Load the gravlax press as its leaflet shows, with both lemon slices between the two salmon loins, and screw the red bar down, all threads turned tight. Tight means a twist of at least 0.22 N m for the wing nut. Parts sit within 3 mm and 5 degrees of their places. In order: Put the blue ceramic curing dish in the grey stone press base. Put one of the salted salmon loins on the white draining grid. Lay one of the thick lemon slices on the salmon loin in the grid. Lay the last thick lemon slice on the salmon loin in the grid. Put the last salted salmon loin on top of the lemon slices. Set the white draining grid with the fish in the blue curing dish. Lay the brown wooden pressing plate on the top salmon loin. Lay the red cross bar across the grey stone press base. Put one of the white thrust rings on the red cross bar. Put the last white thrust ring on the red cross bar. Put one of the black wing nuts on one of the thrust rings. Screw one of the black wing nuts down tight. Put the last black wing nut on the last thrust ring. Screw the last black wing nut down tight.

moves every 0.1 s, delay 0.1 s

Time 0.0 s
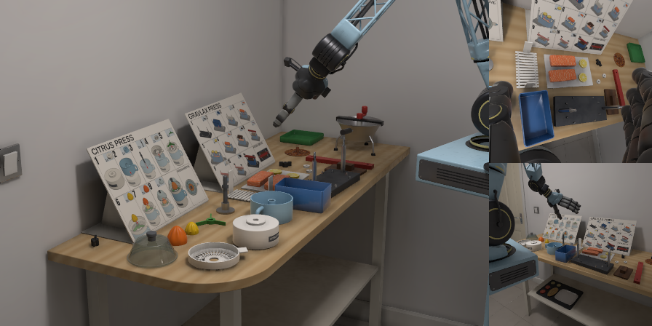C517 R540622816467567566556457571152t500408676i530590678m500590678r470590678e647495772

hold
R502505499t500503500i500497500m500497500r500497500
R504515497499500500500t500507500i500493500m500493500r500493500
R506526495496499499500t500510500i500490500m500490500r500490500
R509534493491498498500t500510500i500490500m500490500r500490500
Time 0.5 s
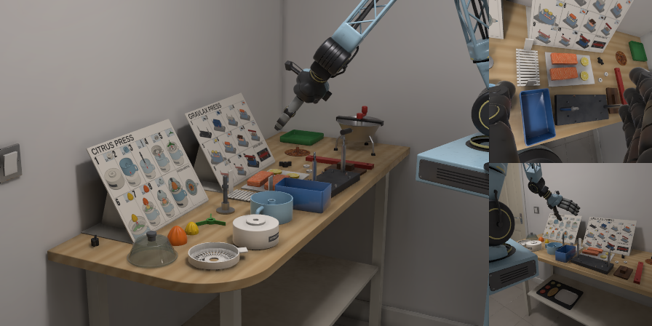C517 R542626815467568565556458572149t500413677i530585679m500585679r470585679e646495773

R511538493487497498500t500509499i500490499m500490499r500490499
R511538493485496497500t500508499i500490499m500490499r500490499
R510537493484495497500t500507500i500489500m500489500r500489500
R510538493483495498500t500506500i500495500m500495500r500495500
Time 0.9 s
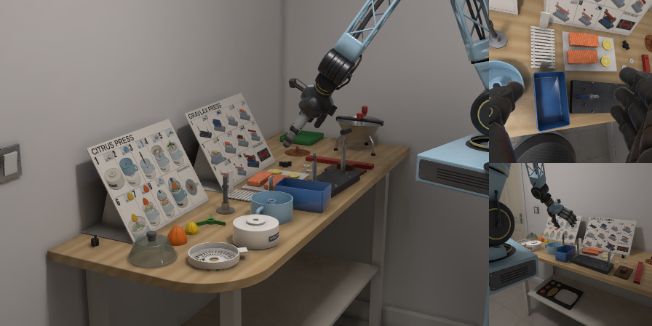C517 R546643812467580550551470581124t500424676i530571678m500571678r470571678e642497776

R511538494484496498500t500507500i500495500m500495500r500495500
R510539494487497498500i500499500m500499500r500499500
R509534494491498499500t500504501i500495500m500495500r500495500
R507526494495498499500t500498499i500498500m500498500r500498500
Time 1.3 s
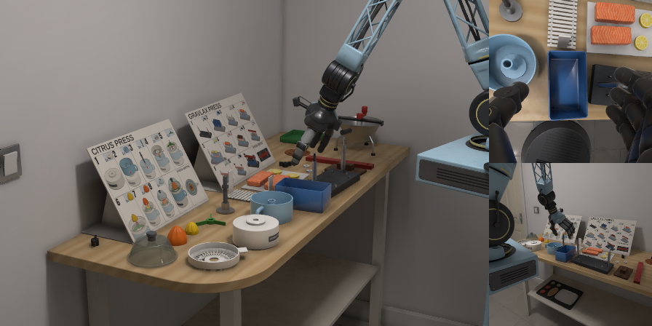C517 R550660808468590531546486588112t500430676i530566678m500566678r470566678e637500784

R505514497t500501499
R502506499499500500500t500502499i500499500m500499500r500499500
Rt500513501i500494501m500494501r500494501
Rt500502500i500501500m500501500r500501500
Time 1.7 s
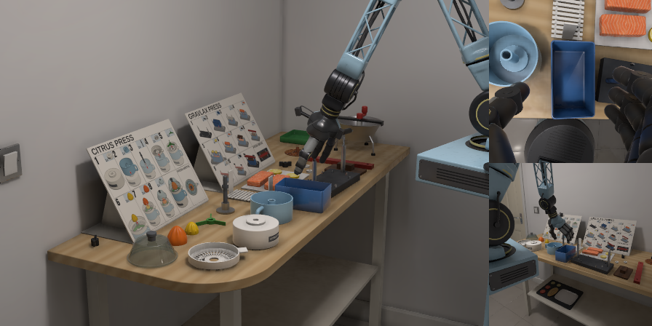C517 R552665807468591527544489589110t500431676i530564678m500564678r470564678e633502786

Ri500502500m500502500r500502500
R499506504501500500500
R498516509502501500500
R497527512502501499500
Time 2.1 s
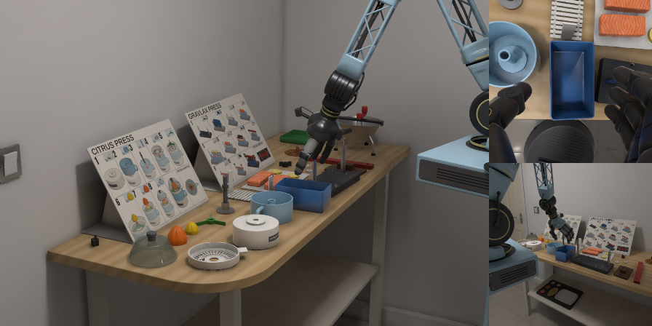C517 R552667808468590528545488589107t500434676i530564678m500564678r470564678e632503787

R496535514502501499500
R497536511
R499533505501501500500
R501529500
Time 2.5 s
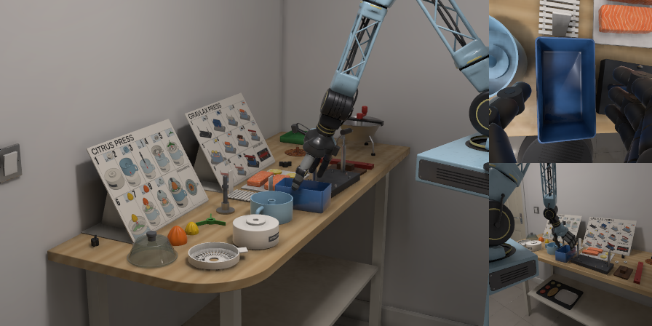C517 R550680813470590530546486588108t500433676i530564678m500564678r470564678e619511794

R501527499
R500522501
R500515501
R500508499
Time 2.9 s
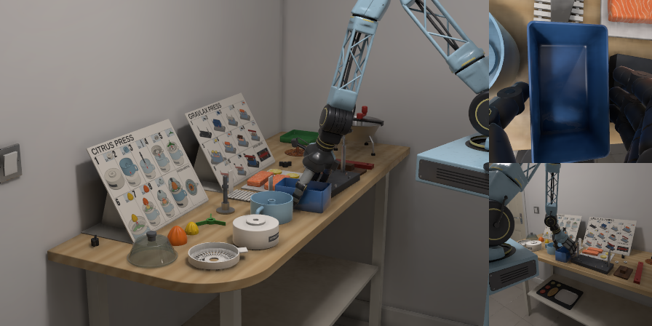C517 R550692813470590531546485588108t500433676i530564678m500564678r470564678e610520801

R501503499
hold
hold
Rt500501500
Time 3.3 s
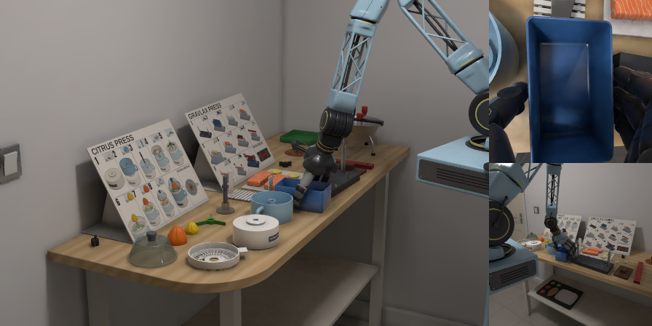C517 R551693813470590531546486588108t500433676i530564678m500564678r470564678e609522803

Rt500505500i500496500m500496500r500496500
Rt500506500i500495500m500495500r500495500
Rt500504500
Rt500503500i500495500m500495500r500495500
Ri500495500m500495500r500495500
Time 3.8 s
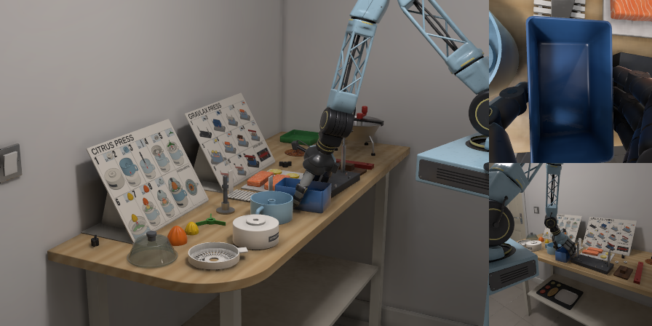C517 R551693813470590531546486588099t500438676i530560678m500560678r470560678e609522803

Rt500502500i500495500m500495500r500495500
Rt500498500i500495500m500495500r500495500
Ri500495500m500495500r500495500
Rt500501500i500500499m500500499r500500499
Rt500514500i500496500m500496500r500496500
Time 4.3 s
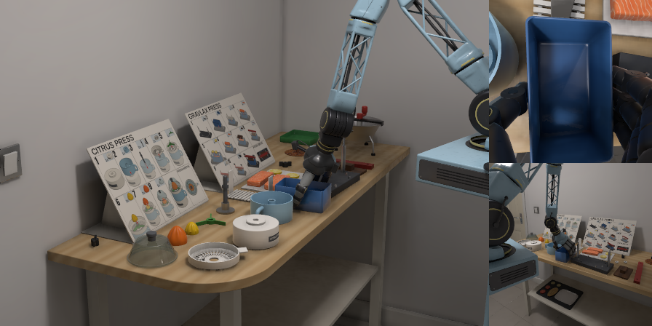C517 R551693813470590531546486588094t500437676i530555678m500555678r470555678e609522803

Rt500526499i500491500m500491500r500491500
Rt500533496i500485499m500485499r500485499
Rt500530497
Rt500531496i500482499m500482499r500482499
hold
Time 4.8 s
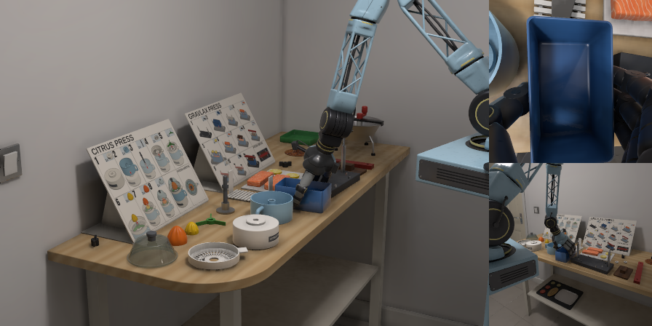C517 R551693813470590531546486588090t500441676i530554678m500554678r470554678e609522803

hold
R500492500
R500482500
R499468500500498500500
R498458500500496500500
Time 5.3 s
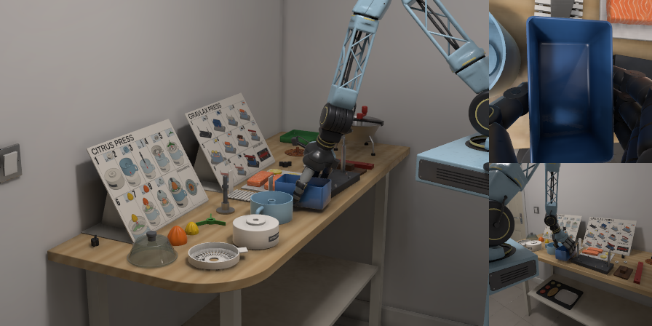C517 R550689813470590531546486588090t500441676i530554678m500554678r470554678e611519801

R498455502500493500500
R497458502500490500500
R497463504500488500500
R497470504500488500500
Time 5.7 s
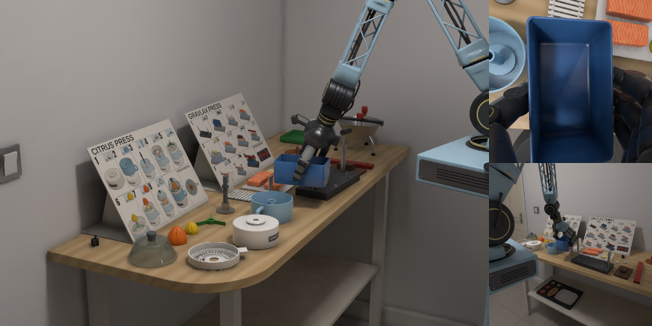C517 R549671814466590527535485593090t500441676i530554678m500554678r470554678e625507790

R498476504500489500500e523491501
R498480504500490500500e522493511
R498480505500490500500e523494513
R498482504500490500500
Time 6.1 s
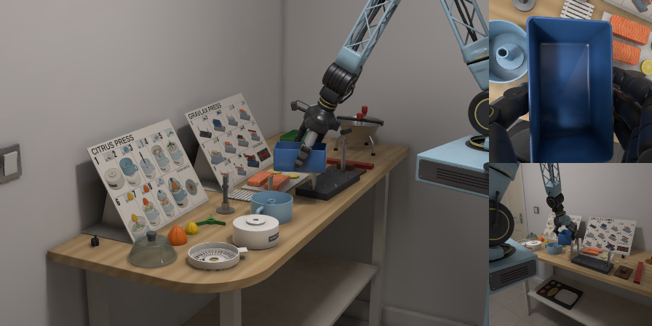C517 R548662815463590522521485597090t500441676i530554678m500554678r470554678e636501789

R498485504500491500500
R498487505500492500500
R498488504500493500500
R499488503499493500500
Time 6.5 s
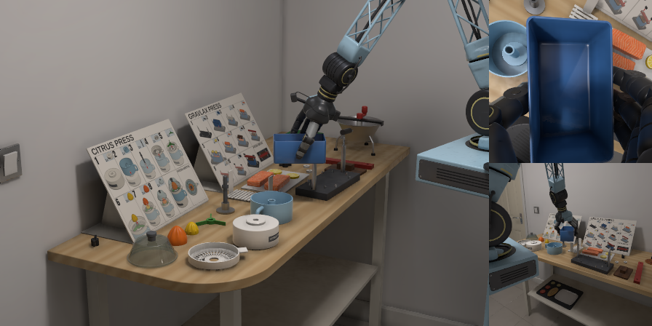C517 R547654817460590517507485599090t500441676i530554678m500554678r470554678e644500795

R499487504499493500500
R498487506500492500500
R497487506500492500500
R497488507499492500500
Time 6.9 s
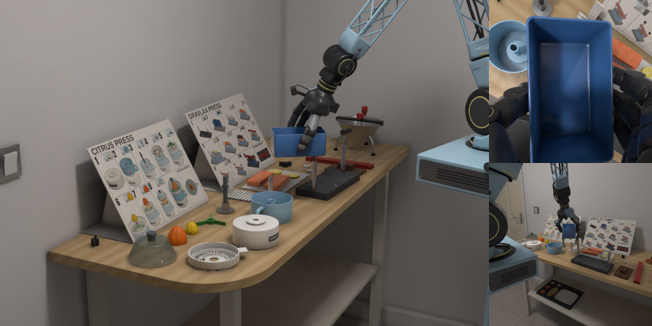C517 R546649819459590512496485599090t500441676i530554678m500554678r470554678e652500804

R498488509499491500500
R497487509500491500500e517508525
R497487508500491500500e516508523
R496488510499490500500
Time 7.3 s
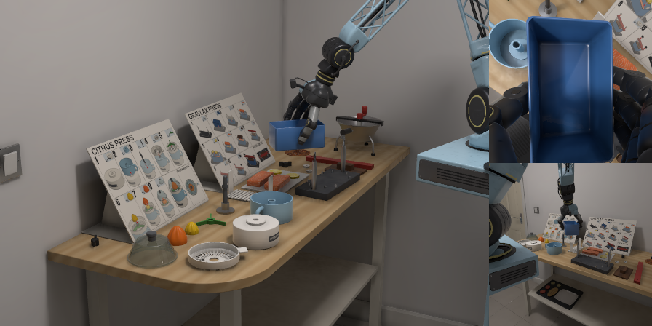C517 R545644822458590508485485598090t500441676i530554678m500554678r470554678e659503814

R495488520499487500500
R495488527499484500500
R495492529499482501500
R497499529500483501500e519540552
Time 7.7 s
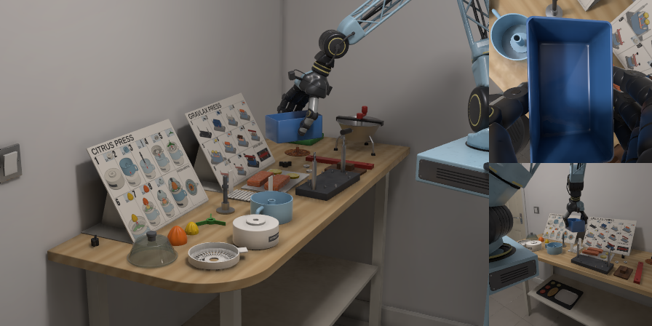C517 R543638831458591498463485592090t500441676i530554678m500554678r470554678e668512832

R498504530500483500500e514541546
R499508529499483500500e513544545
R502512529499483501500
R504515531500482501500
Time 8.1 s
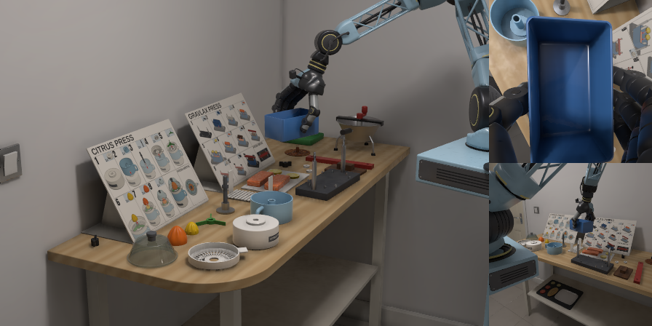C517 R542641844460590487441485579090t500441676i530554678m500554678r470554678e675530854

R506521534500482500500
R509527539500483500500e508550532
R514531541500488500500e511542524
R518529537500493500500e513533517
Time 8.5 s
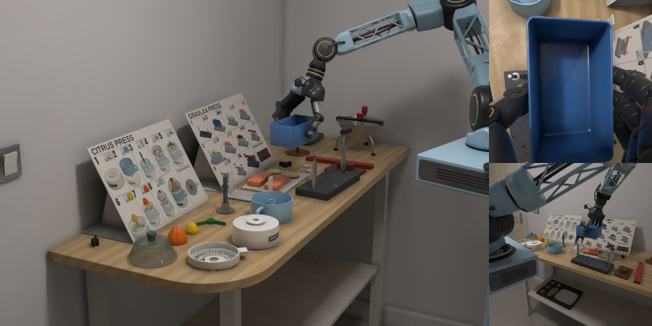C517 R545650857464590478424485563090t500441676i530554678m500554678r470554678e680552870

R516522528e512522511
R512515520e510512506
R507507511e506504502
Re502500500
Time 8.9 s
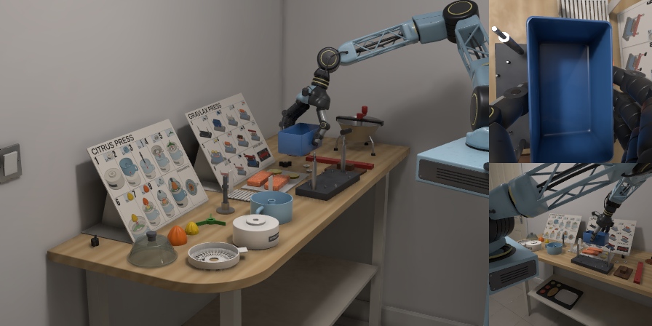C517 R552661871465590475420485558090t500441676i530554678m500554678r470554678e685564876

hold
hold
hold
hold
R507504498
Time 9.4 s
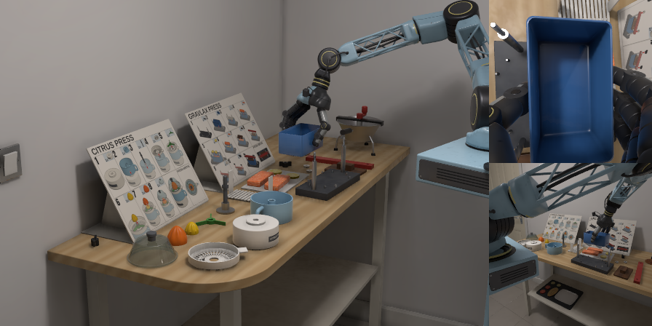C517 R552661871465591475420485558090t500441676i530554678m500554678r470554678e685564876

R514510496
R518512495
R517512494e513499499
R517513494e512498498
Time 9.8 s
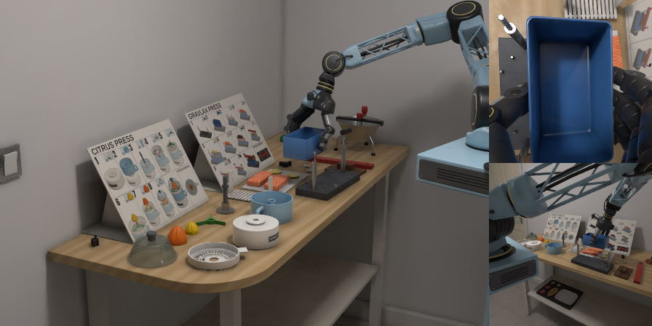C517 R557665870465591476420485558090t500441676i530554678m500554678r470554678e689564876

R517513495
R518513495
R517512494
R517513494
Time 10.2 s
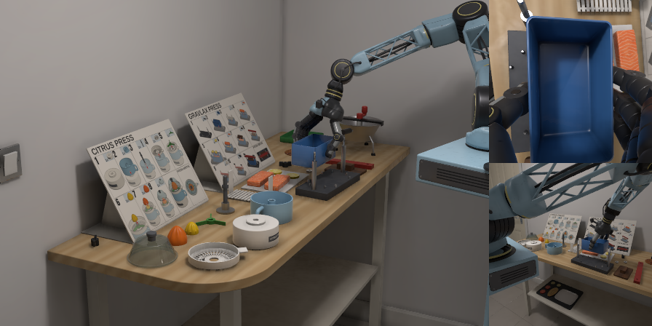C517 R564671867465590476420485558090t500441676i530554678m500554678r470554678e694564876

R518513495
R518513495
R517513495
R514512495500501500500e507499498
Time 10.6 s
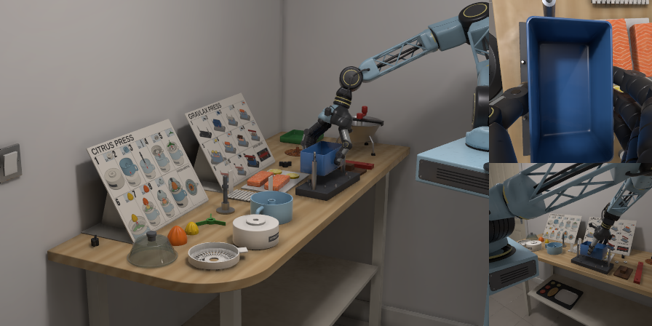C517 R570676865465590476420485558090t500441676i530554678m500554678r470554678e700566875

R511512496e504499499
R507513498e501503501
R503512500
R500510500
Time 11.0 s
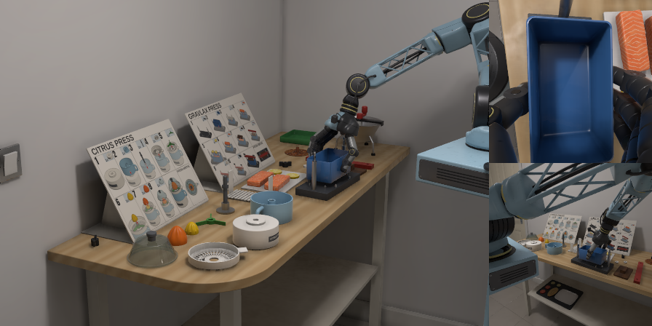C517 R576682863465590476421485559090t500441676i530554678m500554678r470554678e702566875

R500508499
hold
hold
R500501500
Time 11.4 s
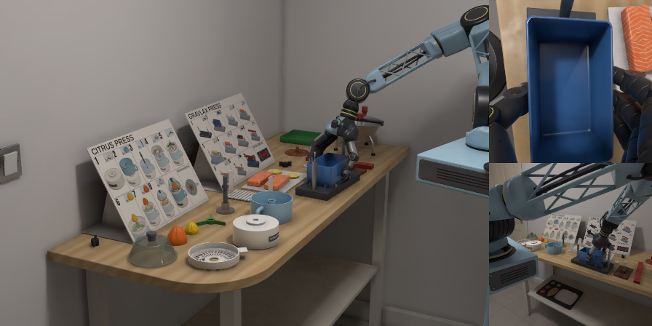C517 R576686863465590476421485559090t500441676i530554678m500554678r470554678e701568876

hold
R500502500t500524498i500487499m500487499r500487499
Rt500508500i500496500m500496500r500496500
Rt500499500i500501500m500501500r500501500
hold
Ri500501500m500501500r500501500
Rt500499500
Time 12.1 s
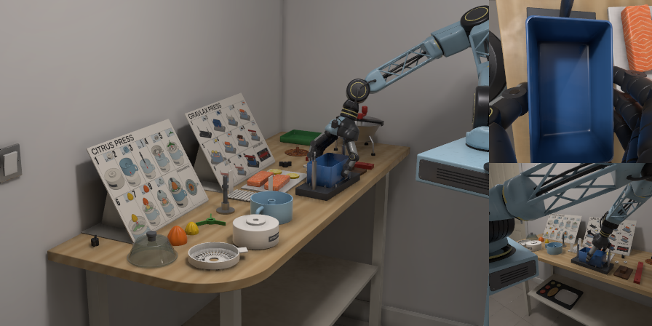C517 R576686863465590476421485559093t500439676i530555678m500555678r470556678e701568876

Rt500497500i500503500m500503500r500503500
Rt500494500i500508500m500508500r500508500
Rr500507500
Rt500498500i500505500m500504500r500504500
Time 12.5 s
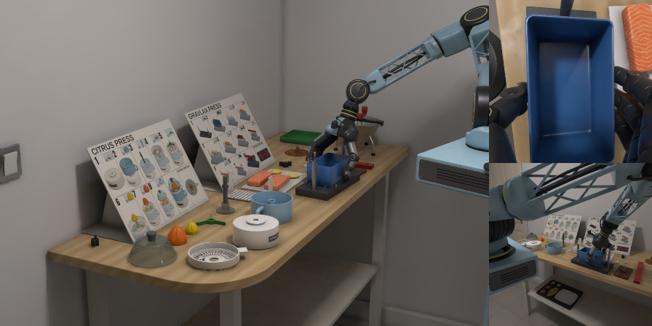C517 R576687863465590476421485559099t500436676i530558678m500559678r470559678e701568876

Rt500501500i500501500
hold
R500498500
R500490500
R500480500
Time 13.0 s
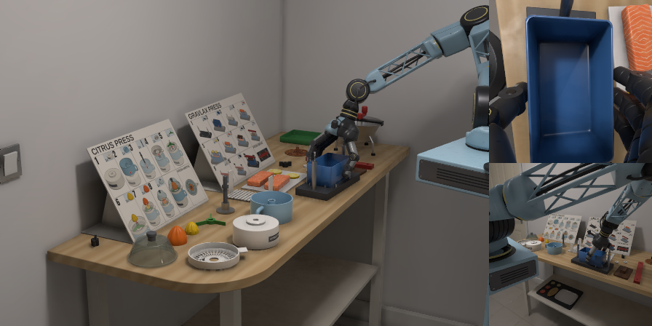C517 R576686863465590476421485559104t500435676i530563678m500563678r470563678e701568876

R499471499e505483492
R497467499
R493472499
R490482498500499499500
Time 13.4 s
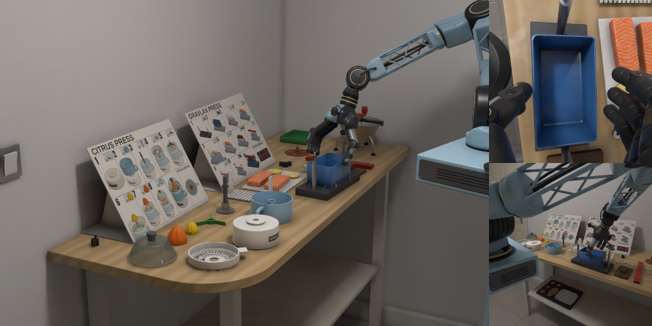C517 R575675863465590476421485559104t500435676i530563678m500563678r470563678e703562873

R492491499
hold
hold
hold
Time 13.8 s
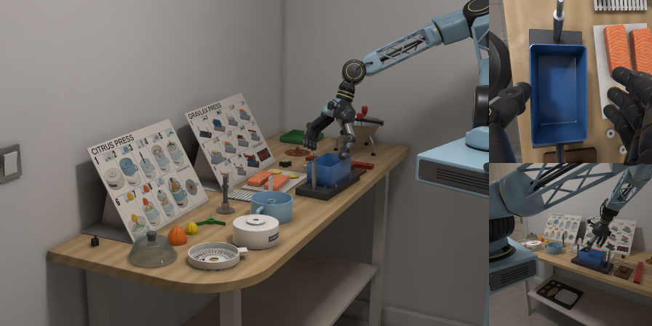C517 R573670862466591476420485558104t500435676i530563678m500563678r470563678e701560873

R491495499501500500500t500502500i500498500m500498500r500498500
R481489497502499499500t500506500i500495500m500495500r500495500
R469488495505497496500t500509500i500491500m500491500r500491500
R460490494508495493500t500511500i500489500m500489500r500489500
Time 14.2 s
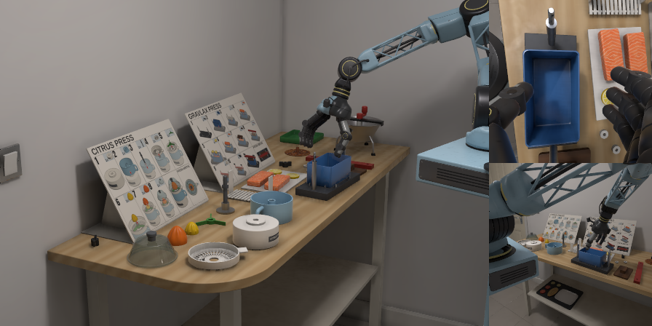C517 R568667862467592477419485557098t500438676i530560678m500560678r470560678e698559873

R455494493510494491500i500489500m500488500r500489500e437495499
R455499492511493489500t500506500i500489500m500489500r500489500e438515506
R456506493511493489500t500505500i500495500m500495500r500495500e438531510
R457512494511493489500t500507500i500495500m500495500r500495500e437536507
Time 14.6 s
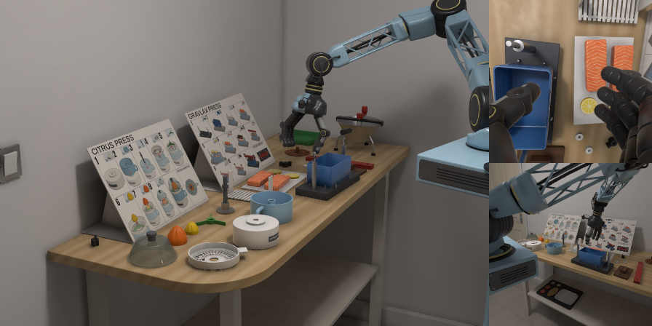C517 R551665860480597487413489549078t500446676i530548678m500548678r470548678e673559873

R459518493510494490500t500505500i500496500r500496500e436529499
R464523494509495492500t500505500r500497500
R476523496506497495500t500501500i500499500m500499500r500499500
R488520498503499498500t500505500i500498500m500497500r500498500
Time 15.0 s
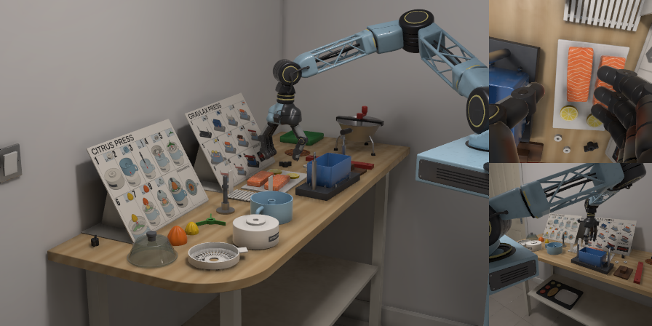C517 R533674857496600500408497539067t500452676i530543678m500543678r470543678e647571874

R497511501t500502500i500499500m500499500r500499500
R500504500t500504500i500498500m500498500r500498500
Rt500501500i500501500m500501500r500501500
R500500500i500501500r500501500
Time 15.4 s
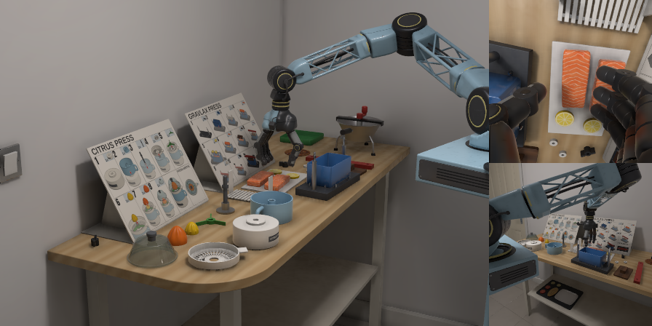C517 R531678857497600501408497539063t500455676i530542678m500542678r470542678e641574873

R500502501i500501500
R500509505
R500518509
R500528512
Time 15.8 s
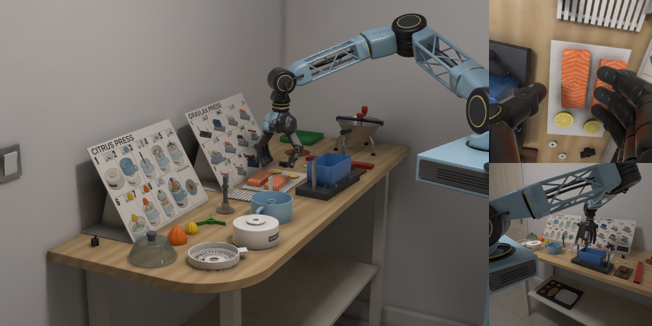C517 R531680858497600501408497539064t500455676i530543678m500543678r470543678e641574873

R500533512
R501531508
R501524503
R501517500
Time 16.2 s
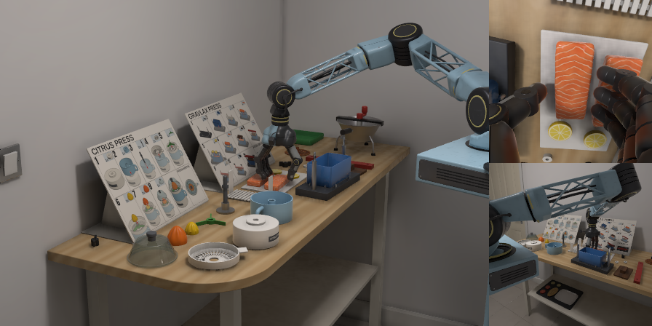C517 R531692863497600501408497539064t500455676i530543678m500543678r470543678e640582875

R500511500r500501500
R499505500
hold
hold
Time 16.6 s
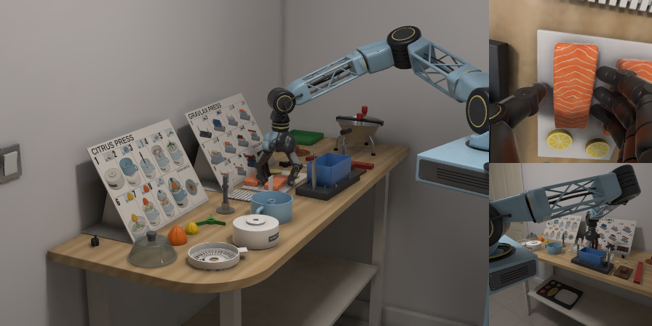C517 R531698863497600501408497539064t500455676i530543678m500543678r470542678e639585875

Rt500502500i500498500m500498500r500499500
Rt500505500i500495500m500495500r500495500
hold
Rt500505500i500495500m500495500r500495500
R501500500t500505500i500495500m500495500r500495500
Rt500505500i500495500m500495500r500495500
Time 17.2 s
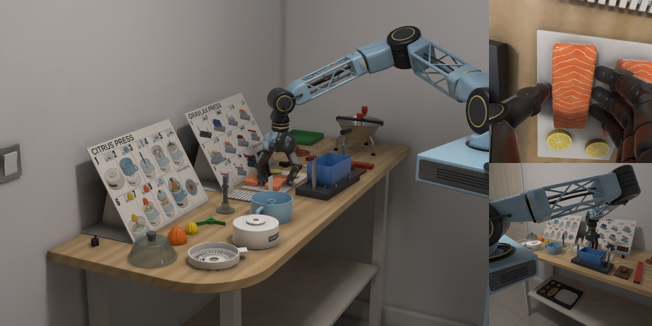C517 R531698863497600501408497539055t500460676i530538678m500539678r470538678e639585875

Rt500505500i500495500m500495500r500495500
R500500500t500502500i500499500m500499500r500499500
Rt500507498i500497499m500497499r500498499
Rt500511497i500495499m500495499r500496499
Rt500512497r500495499
Rt500512497i500493499m500493499r500494499
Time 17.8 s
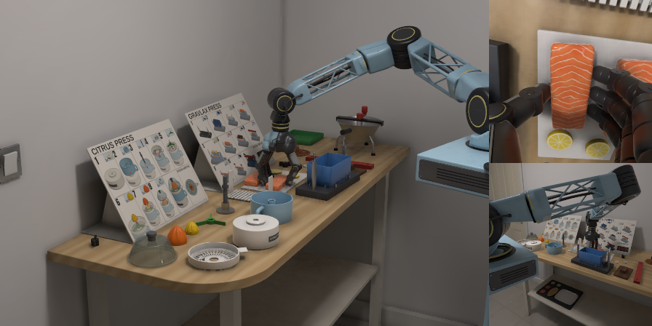C517 R531698863497600501408497539049t500463676i530535678m500535678r470535678e639585875

hold
Rr500494499
hold
R500498500
R500492499500501500500
R499485498500502500500
R495482495500508500500
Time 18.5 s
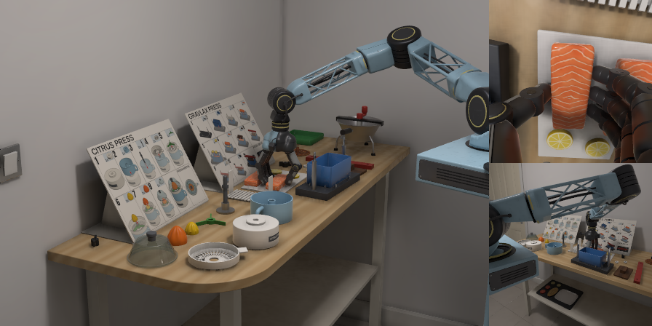C517 R531697863497600501408497539048t500463675i530534678m500535678r470535678e639584875

R492484493500515500500
R491489491500520499500
R492494491500523499500
R492496492500524500500
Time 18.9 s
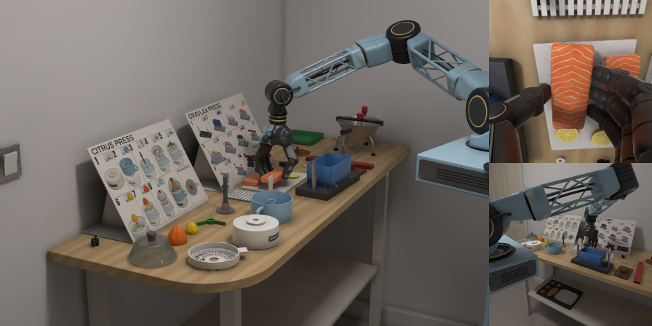C517 R528690860498600502418497557048t500463675i530534678m500535678r470535678e637580873

R492497493500524500500
R493498493501524500500
R493498493501524500500
R493498492500524500500
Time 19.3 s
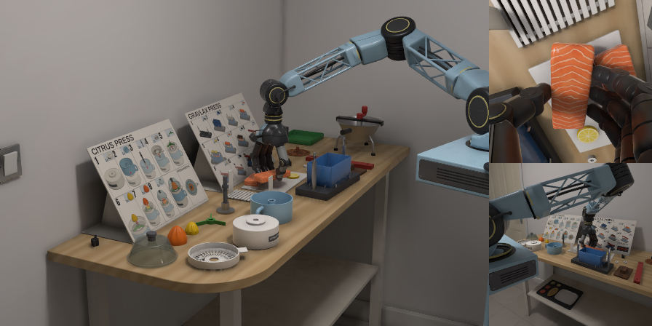C517 R525689857498600502440497580048t500463675i530534678m500535678r470535678e632576870

R493498492500524500500
R493499493500524500500
R492499492500524500500
R493499493500524500500
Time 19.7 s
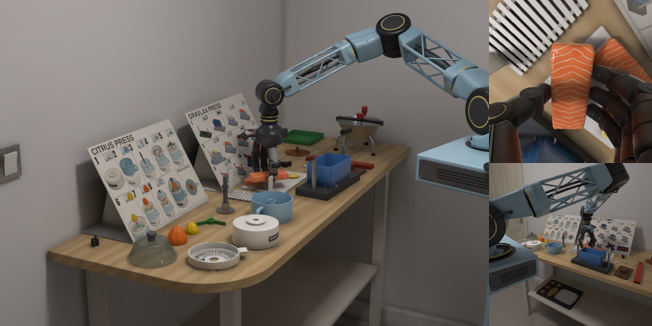C517 R522689853499600503477497597048t500463675i530534678m500535678r470535678e627574866

R493499493501524500500e491498494
R493498492501524500500e491497493
R492499492500524500500e489496492
R490498491500523500500
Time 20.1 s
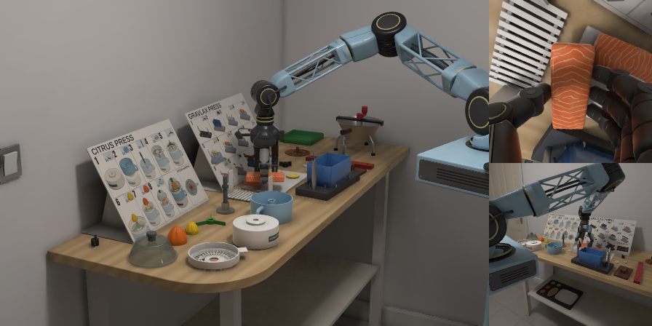C517 R519689850501600504513496599048t500463675i530534678m500535678r470535678e622572863

R490499490500521500500
R488498487500515500500
R487497486500509500500
R491497491
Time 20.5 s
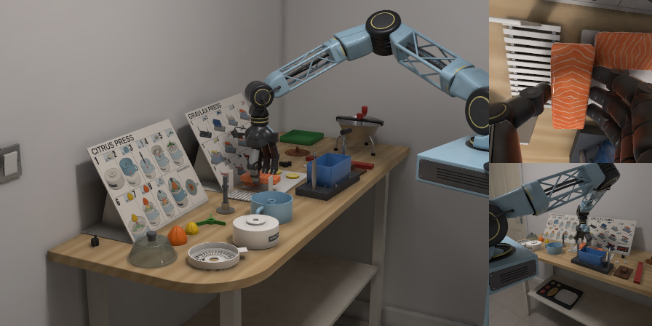C517 R514689846501600503542497591048t500463675i530534678m500535678r470535678e617571859

hold
R501499500500500501500
hold
hold
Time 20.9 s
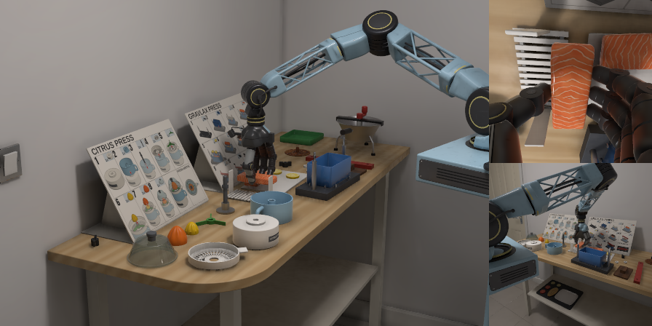C517 R512688843501600503546497589048t500463675i530534678m500535678r470535678e615571858

R497501495
R493504489500501500500
R491505484
R492505483
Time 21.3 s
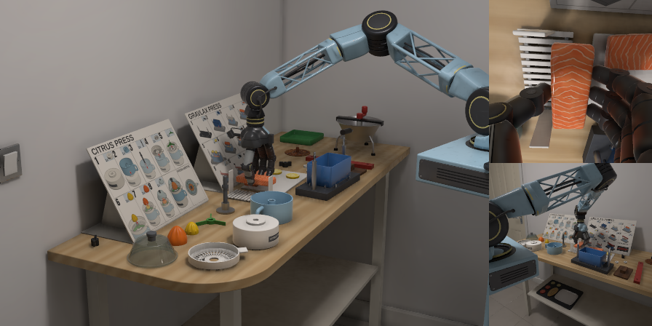C517 R511689841501600503546497589048t500463675i530534678m500535678r470535678e613571857

R493505485500501500500
R493506486
R494508490
R497509495
